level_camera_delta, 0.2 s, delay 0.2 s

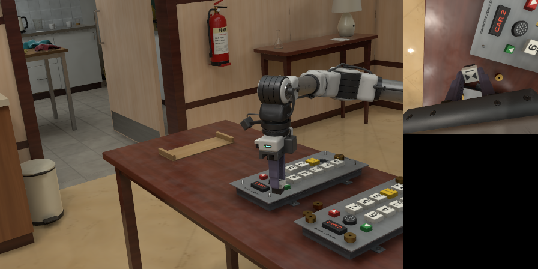R 147 485 1115, 0 100 0, 47 0 88, 29. Base. Camera 585, -2 30 95, 100 8 0

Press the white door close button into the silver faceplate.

R561499594500581499493 B500500500
